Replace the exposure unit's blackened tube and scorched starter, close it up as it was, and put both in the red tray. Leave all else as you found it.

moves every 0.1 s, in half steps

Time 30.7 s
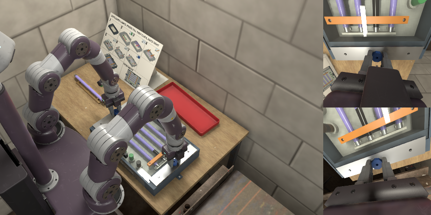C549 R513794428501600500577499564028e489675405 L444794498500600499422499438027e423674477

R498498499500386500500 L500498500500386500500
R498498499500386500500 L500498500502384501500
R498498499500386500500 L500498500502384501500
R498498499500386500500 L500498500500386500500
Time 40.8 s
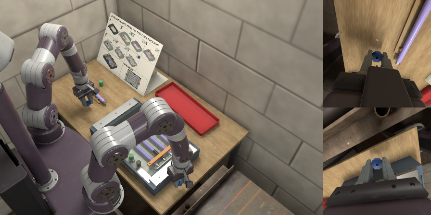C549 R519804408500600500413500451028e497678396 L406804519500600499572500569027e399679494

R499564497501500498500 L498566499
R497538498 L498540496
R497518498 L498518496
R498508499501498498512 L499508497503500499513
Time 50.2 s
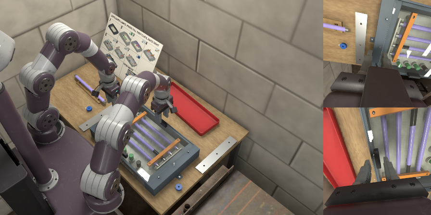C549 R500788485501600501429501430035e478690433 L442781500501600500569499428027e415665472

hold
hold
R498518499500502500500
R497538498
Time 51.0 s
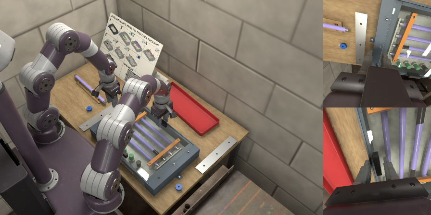C549 R500797485500600500428501430035e479695435 L442781500501600500569499428027e415665472

hold
hold
R499498497500500500472
hold
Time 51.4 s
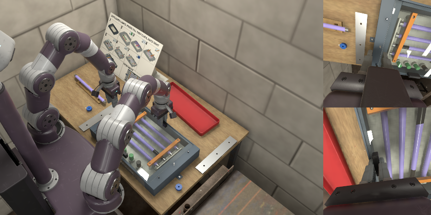C549 R500797485500600500428501430014e479695435 L442781500501600500569499428027e415665472

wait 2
R501496498
R501486498
R499470497
R497452498
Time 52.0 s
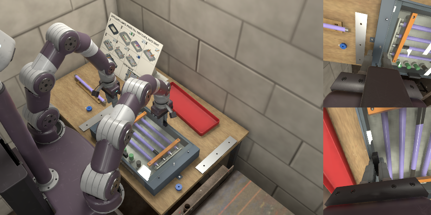C549 R500795485502600502428502430013e478693434 L442781500501600500569499428027e415665472

R498444496
R499456497
hold
hold
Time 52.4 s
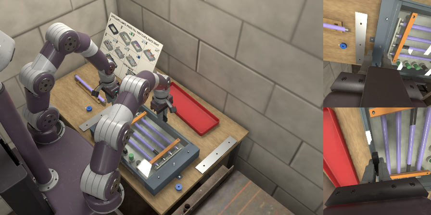C549 R500787485502600502428502430013e477689432 L442781500501600500569499428027e415665472

hold
R498496496497500505500
hold
R512492482
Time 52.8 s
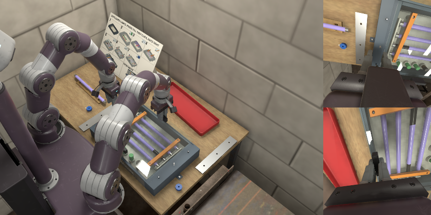C549 R500788485501600501428501430013e478689432 L442781500501600500569499428027e415665472

R537488455
R560484427495500504500
R576484411494502506500
R583484404494502506500 L503500495
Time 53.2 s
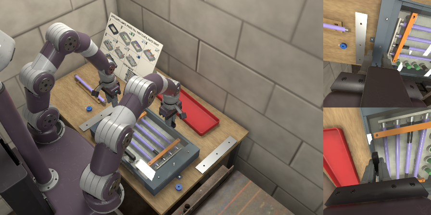C549 R511786473500600501429501430013e484684425 L442781500501600500569499428027e415665472

R585484400 L508502491
R582486398 L513508484
R580488397 L520512477
R578492396 L522514474
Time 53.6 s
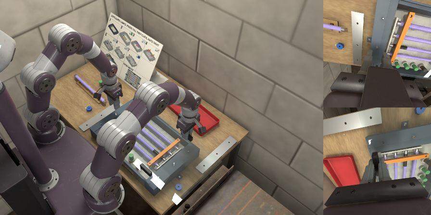C549 R529784453499600501429500430014e493681414 L445782498501600500569499428027e418666471

R578494393 L525514473500500500500
R575496394 L525516473
R575494394 L524516475500500500500
R575494394 L524514475
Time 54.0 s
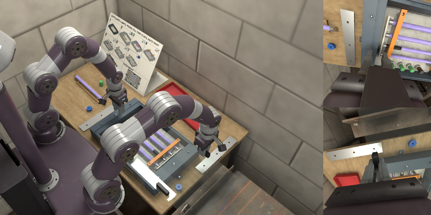C549 R546783431499600500429500430014e502680403 L451786492500600500569500428027e422669470

R575496394 L522514474
R577496395496502502500 L522514474
R577496395 L524516475500500500500
R570496400 L524516475
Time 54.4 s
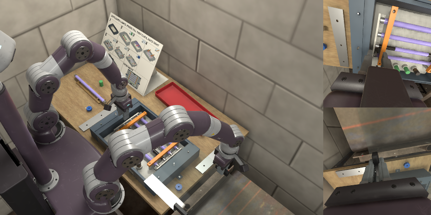C549 R563783410499600500429499430014e511684391 L456789487500600500569500428027e427671468

R563496412 L523514477
R542494437 L514510483
R520494470 L506504492
L498500499
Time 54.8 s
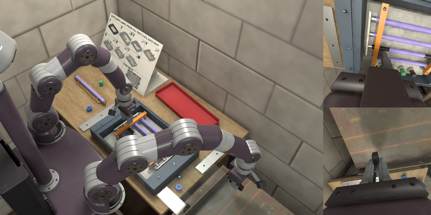C549 R573784396499600500428499430014e516688384 L460792483500600500569501428027e431673466

hold
hold
hold
hold
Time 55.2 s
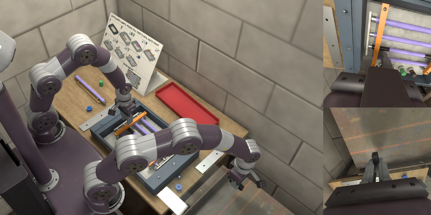C549 R573784397499600499428499431014e516688384 L460792483500600500569500428027e431673466

R494494498
hold
hold
hold
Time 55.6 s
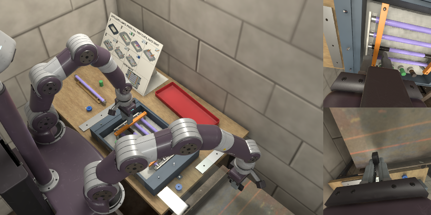C549 R573784397499600499428499431014e516687384 L460792483500600500569500428027e431673467

hold
L497524501
L496548502
L494548501
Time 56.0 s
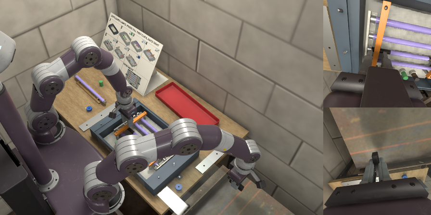C549 R573784396500600500428499431014e516687384 L460797483500600500569500428027e433677468

L497532501
L496516499
L496508499501500498481
hold
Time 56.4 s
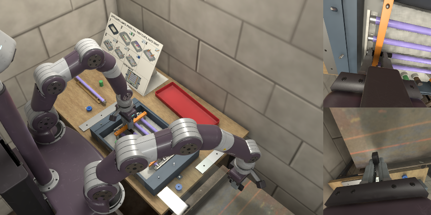C549 R573784397499600499428499430014e516687384 L460802483500600500569500428027e435680470

hold
hold
L498496499
L498490499
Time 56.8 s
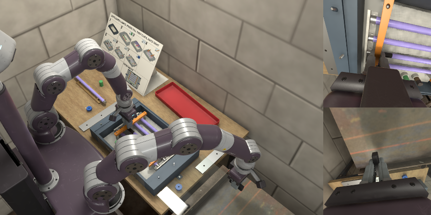C549 R573784397499600499428499430014e516688384 L459802484500600500569500428015e435680470

L498478499
L496462499
L487454501
L462462511
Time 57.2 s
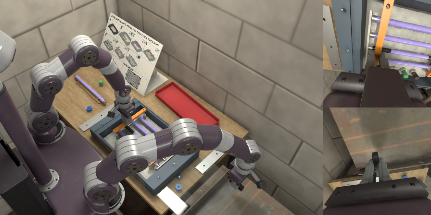C549 R573784396499600500428499430014e516687384 L458794484501600501569500428015e432675468

L435480519
L421496525
L424504521
L451514513
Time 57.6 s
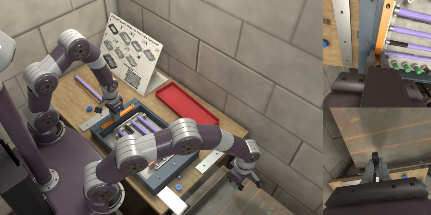C549 R573784397499600499428499430014e516688384 L444794488501600500569499428015e423672471

L478522505
L494520501
L499512502500500500512
hold
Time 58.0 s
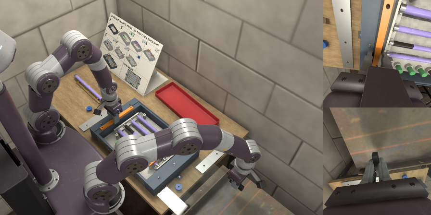C549 R573784397499600499428499431014e516688384 L443797489500600500569500428027e424674473

hold
hold
L499494497
L506472492
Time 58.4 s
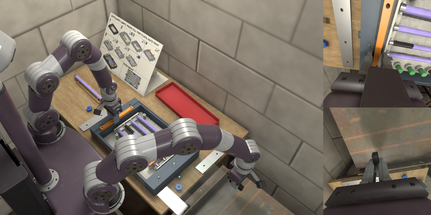C549 R573784397499600499428499431014e516688384 L443797488500600500569500428027e424674473

L519452482
L544460462
L570480441
L587494430
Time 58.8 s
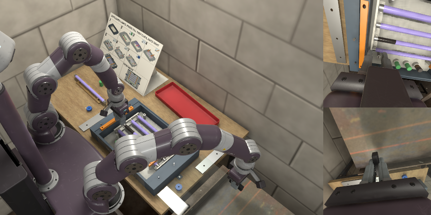C549 R573783396500600499428499431014e516688384 L454790479500600501569501428027e426670465

L594498423
R496494499 L595500421
L596500420
L596498420
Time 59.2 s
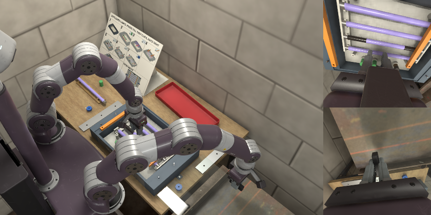C549 R573784397500600499428499431014e516687384 L474790463499600501569501428027e436673455

L596498420
L596500420
L591502424
L576508435
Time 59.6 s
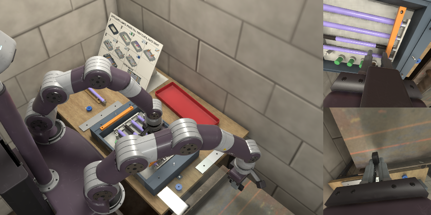C549 R573784396500600499428499431014e516687384 L494790447499600501569501428027e446680445

L556512451
L530510472
hold
hold
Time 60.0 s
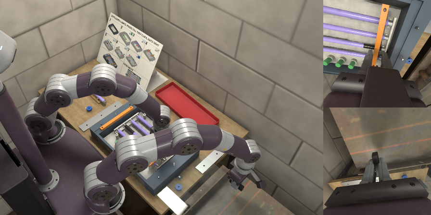C549 R573784397499600499428499430014e516687385 L500792442500600500569500428027e451685441

hold
hold
hold
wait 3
L494522501
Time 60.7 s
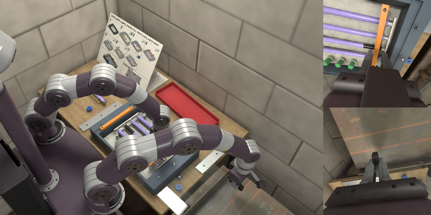C549 R573784396499600499428499431014e516687384 L500792442500600500569500428027e451685442

L493546500
L494548498
L496534499
L497516501
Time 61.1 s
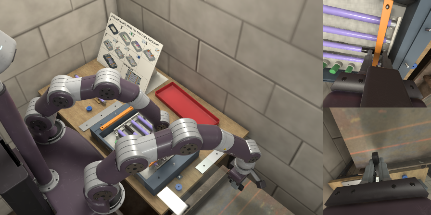C549 R573784397499600499428499431014e516687385 L499801442500600500569500428027e454690442

L496506499499500497481
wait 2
L497498501500500500500
hold
L497490501
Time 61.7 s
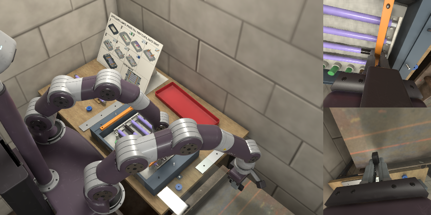C549 R573784396499600499428499431014e516687384 L499802442500600500569499428015e454691442

L496478499
L497458498
L498452492
L506462466
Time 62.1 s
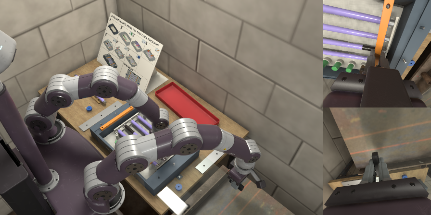C549 R573784397499600499428499430014e516687384 L499797442501600500569499428015e451686441

L513480437
L517494423
L518502426
L509514453
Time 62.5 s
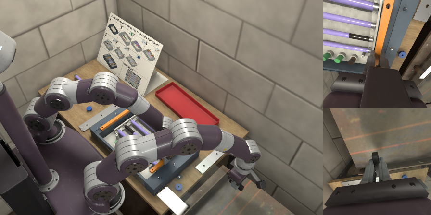C549 R573784396499600499428499431014e516687385 L503793427500600500569500428015e452688433

L501522484
L497518501
L496510502500500500512
hold
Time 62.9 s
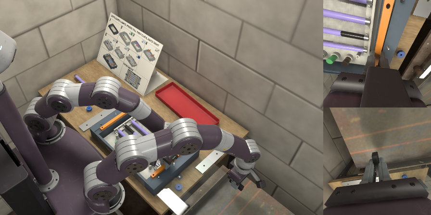C549 R573784397499600499428499431014e516687385 L503797425500600500569500428015e454691432

L497500498
hold
L496494502
L491472511498504499500
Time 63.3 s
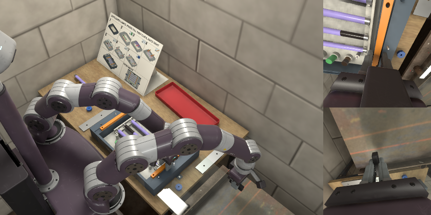C549 R573784396499600500428499431014e516687385 L503797425500600500569500428027e454691432

L481452521498514499500
L466458545500546500500
L450478568500578500500
L439492585500596500500
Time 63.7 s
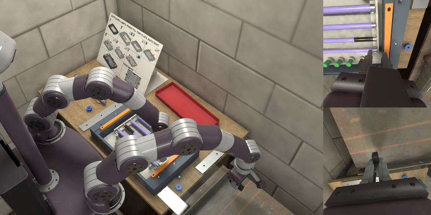C549 R573784396499600500428499430014e516687385 L499790431501600499551499414027e449682437

L433498590502600501503
L431498594502602501500
L432498592502600501500
L433500590502602501500
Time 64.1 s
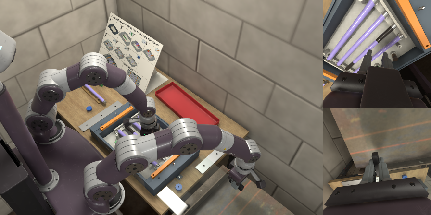C549 R573784397499600499428499430014e516687384 L486790450501600499482499402030e442677448

L438504584502596501500
Re503508502 L453522565502570501500e499502542
L468536541502540501500
L484528521502518501500
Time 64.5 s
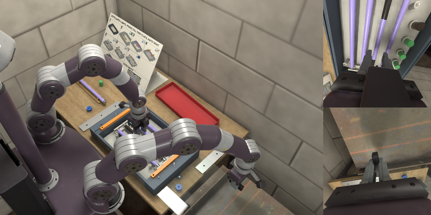C549 R573783397499600499428499430014e516688384 L475794466500600499429499429030e441677457

L493510507
hold
hold
hold
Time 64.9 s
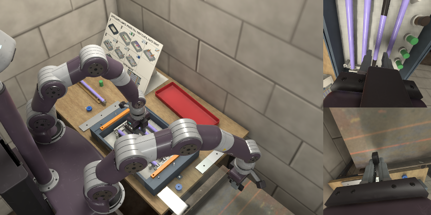C549 R573784396499600500428499431014e516688384 L475795467500600500428499431030e441678457

hold
L497530501501500498500
L496556499
L496554499
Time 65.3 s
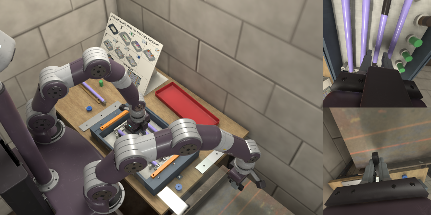C549 R573784396499600499428499431014e516688384 L474801467500600500427500431030e444682458

L497536501
L497520501
L497508501501498498480
hold
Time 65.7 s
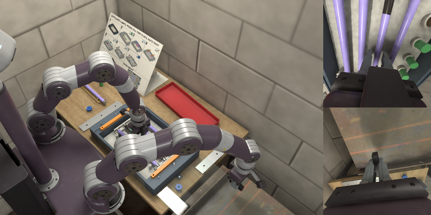C549 R573784397499600499428499431014e516688384 L474807467500600500428500431015e446686459

hold
L497498501
L497496501498500499494
L497488501498500499504
L497476501
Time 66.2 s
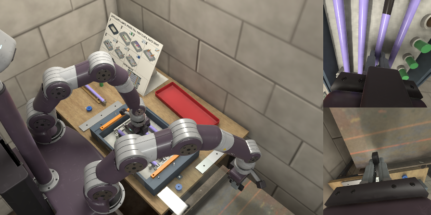C549 R573784397499600499428499431014e516688384 L475806467500600500428500431015e446686459

L496454499
L498440503
L509430523
L520434546
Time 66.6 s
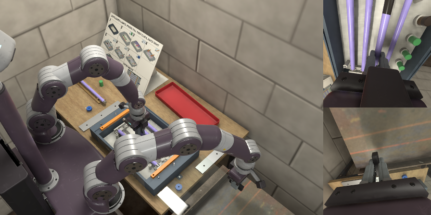C549 R573783396499600500428499430014e516688384 L475795468501600500428500431015e441678458

L536458579
L548484606
L553498619503500499500
L555500620
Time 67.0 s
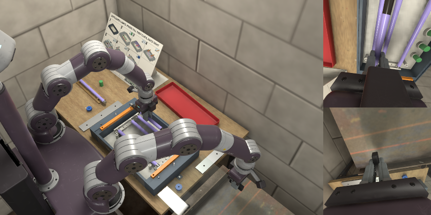C549 R573784397500600500428499431014e516688384 L483790485500600499428499431015e442681468

L554500617
L551504612
L536524584
L519544548
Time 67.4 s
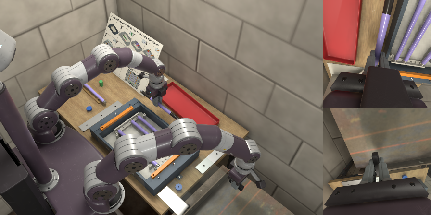C549 R573784397500600499428499431014e516688384 L495792510500600499428499431015e446695479

L507534519
L501512506501500498500
R494494498498500503500
hold
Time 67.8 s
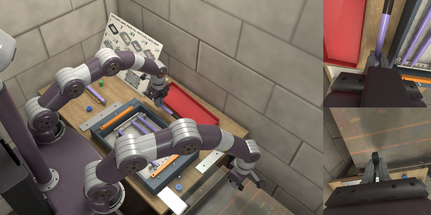C549 R573784396499600499428499430014e516688384 L497796512500600500428500431015e448700481

R496494499 L496504499
L497524501
L497544501
L497558501
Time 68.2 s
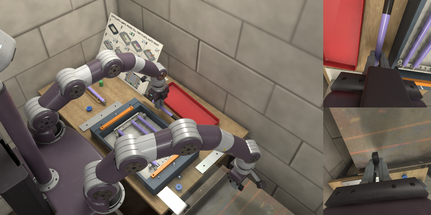C549 R573784396499600500428499431014e516688384 L497801512500600500428500431015e449703482

L496558499
L497544501
L497526501
L497512501
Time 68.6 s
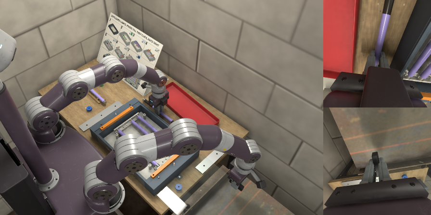C549 R573784397499600500428499431014e516688384 L497811512500600500428500431015e450711483

L496506499500500500511
hold
hold
hold
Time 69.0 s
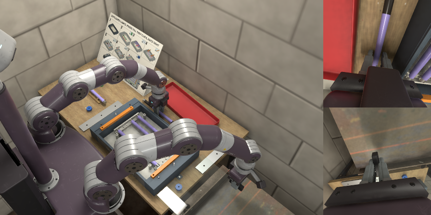C549 R573784396499600500428499431014e516688384 L497812512500600500428500431026e450711483

L497492501
L497460501
L496424499
L485400505
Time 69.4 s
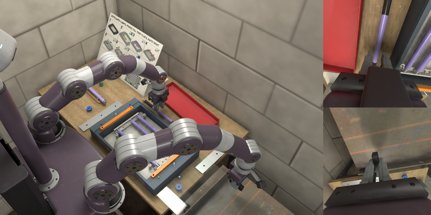C549 R573784397499600500428499430014e516688384 L496802512501600500428501431026e449705482

L468402512
L437430530
L405466545
L383488554
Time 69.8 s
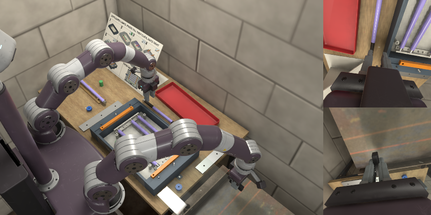C549 R573784396499600500428499430014e516688384 L482790519501600500428501431026e440691484

L376494557499502502503
L375498559
L375498559
L375498559
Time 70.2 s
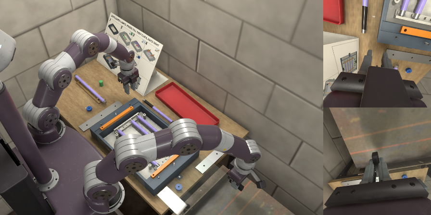C549 R573784396499600500428499430014e516688384 L457790532501600500427500431029e427685491

L375498559
L373500558500502500500
L373500558
L375498559
